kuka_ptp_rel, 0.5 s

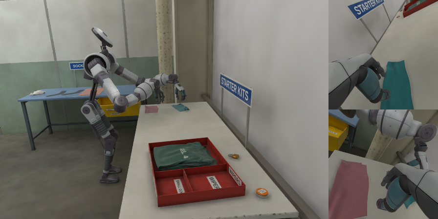R joints 53 39 -43 113 59 -71 -10, 621 -64 905, 1 1 -100, 48 87 1, 45, tips 21 25 153, 30 91 155, 6 91 155. L joints 67 21 -42 77 54 -68 -16, 848 45 898, 1 -1 -100, -67 74 -1, 45, tips 22 -25 153, 30 -91 155, 6 -91 154. Torso joints 509. Base. Camera 641 -2421 1539, 1 96 -29, 100 -2 -4

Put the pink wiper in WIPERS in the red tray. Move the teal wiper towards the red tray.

R: PTP_REL {A1 -0.23, A2 0.27, A3 -2.55, A4 3.20, A5 5.88, A6 -1.28, A7 -8.89}
R: GRIP(45.1)
L: PTP_REL {A1 1.50, A2 -1.98, A3 -1.01, A4 -4.68, A5 6.74, A6 -0.90, A7 -13.04}
L: GRIP(44.9)
